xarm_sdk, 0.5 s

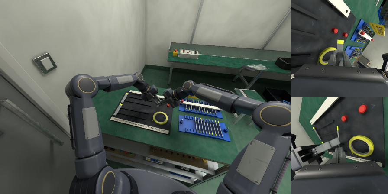R 536 41 107, 0 67 -74, -32 -70 -64, 2. L 563 55 92, 0 -67 -75, 31 -71 63, 19. Base. Camera 54 20 636, 69 17 -70, 24 -97 0
right.set_servo_cartesian([536.1, 40.8, 107.5, -139.4, 12.2, -13.9])
right.set_gripper_position(14)
left.set_servo_cartesian([563.5, 55.0, 91.5, 139.6, 11.7, 13.7])
left.set_gripper_position(146)
base.move(0.0, 0.0, 0.0)

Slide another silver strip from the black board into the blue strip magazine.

right.set_servo_cartesian([534.1, 32.1, 102.8, -140.5, 11.0, -13.9])
right.set_gripper_position(0)
left.set_servo_cartesian([562.3, 64.7, 95.8, 140.2, 11.2, 13.4])
left.set_gripper_position(261)
